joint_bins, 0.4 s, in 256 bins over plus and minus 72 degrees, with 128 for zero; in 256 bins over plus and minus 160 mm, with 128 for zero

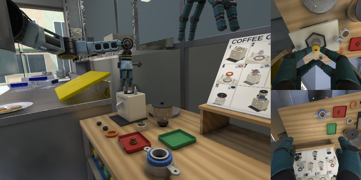R joints 98 12 -74 57 -93 109 136, 564 -78 389, 0 0 -100, 0 100 0, 112, tips 19 -66 131, 19 66 131, -19 66 131, -19 -66 131. L joints 65 59 -60 73 -104 99 -86, 510 435 202, -9 1 -100, -10 -99 0, 17, tips 18 17 130, 19 -17 131, -19 -5 127, -19 6 127. Torso joints 738. Base. Camera 256 -387 324, 35 92 -18, 93 -36 -6

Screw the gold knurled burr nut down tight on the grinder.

128 128 128 128 128 128 128 255 128 128 128 128 128 128 128 128 128 128 128 128 131 129 123 128 125 124 54 5 128 128 128 128 128 128 128 128 128 128 128 128 128 128 128 128
